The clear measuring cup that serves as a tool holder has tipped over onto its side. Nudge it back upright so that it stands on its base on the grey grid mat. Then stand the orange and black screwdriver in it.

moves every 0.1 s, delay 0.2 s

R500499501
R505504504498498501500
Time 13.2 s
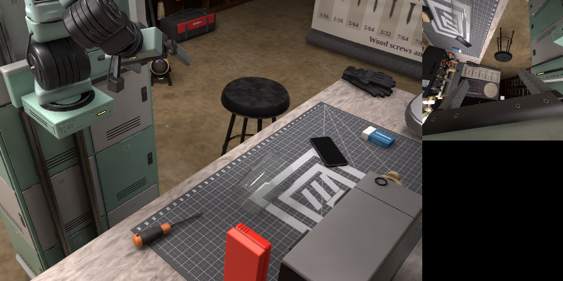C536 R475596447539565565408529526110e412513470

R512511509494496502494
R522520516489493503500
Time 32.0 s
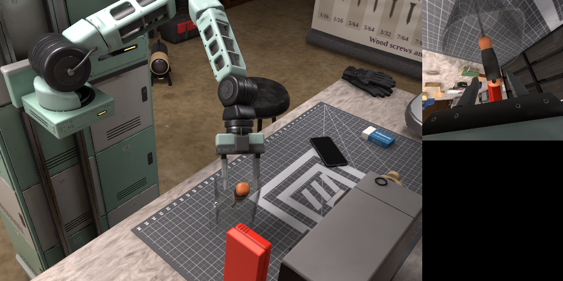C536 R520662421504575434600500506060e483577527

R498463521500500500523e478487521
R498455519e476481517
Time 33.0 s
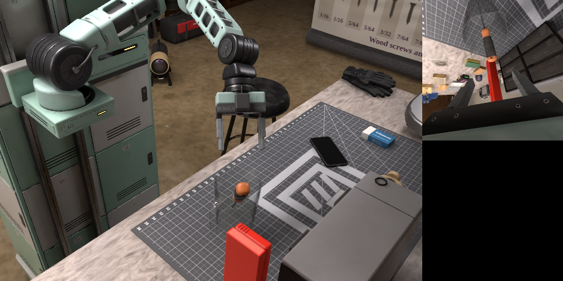C536 R520641431504575434600500506083e473579540

R499497501500500500513e504537506
R499486503e500520505
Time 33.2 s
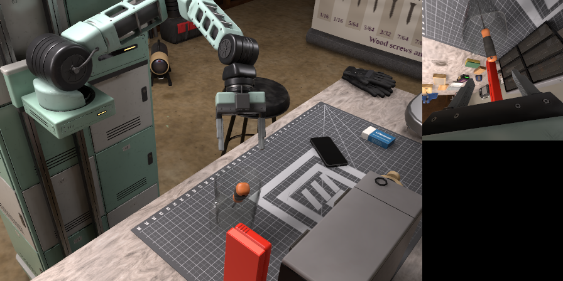C536 R520641431504575434600500506083e474586542

R499474506500500500517e496500504
R499472506e495489503
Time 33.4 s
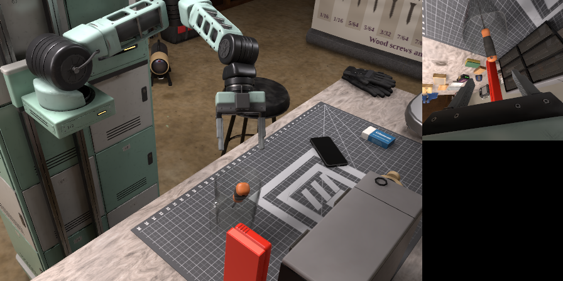C536 R520639431504575434600500506083e475595544

R499480504e496491502
R499490502e498496501
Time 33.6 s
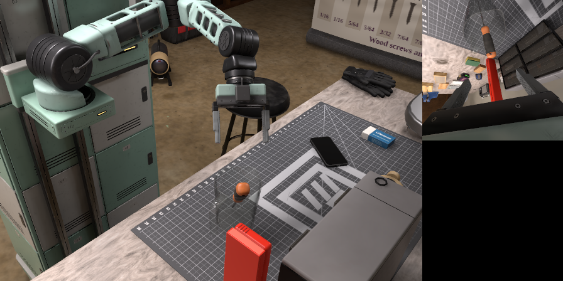C536 R520634432504575434600500506100e474594544

Re499500501
hold
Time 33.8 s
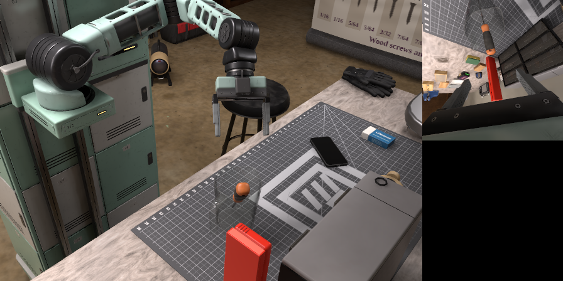C536 R519631433504575434600500506100e473592544

hold
hold
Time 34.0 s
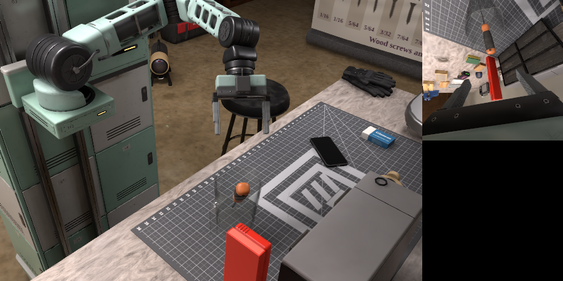C536 R519631433504575434600500506100e473592545

hold
hold
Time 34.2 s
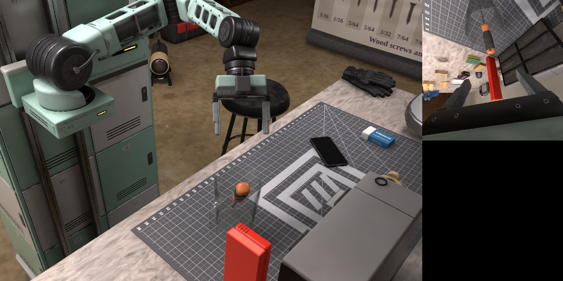C536 R519631433504575434600500506100e473592545

hold
hold
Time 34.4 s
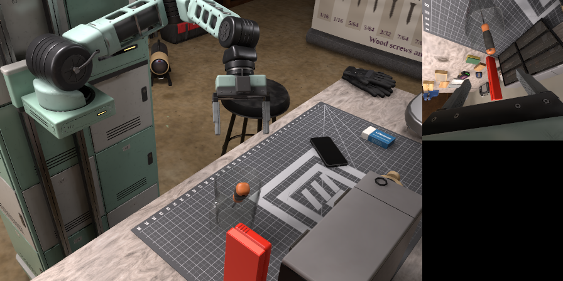C536 R519631433504575434600500506100e473592545

hold
hold
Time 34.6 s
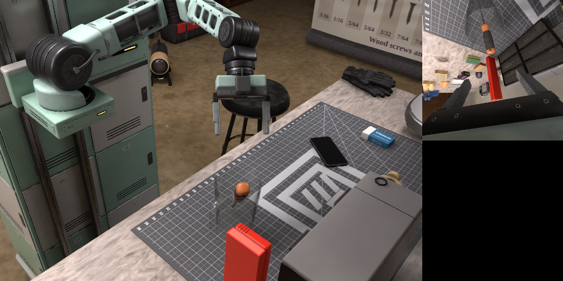C536 R519631433504575434600500506100e473592545

hold
hold
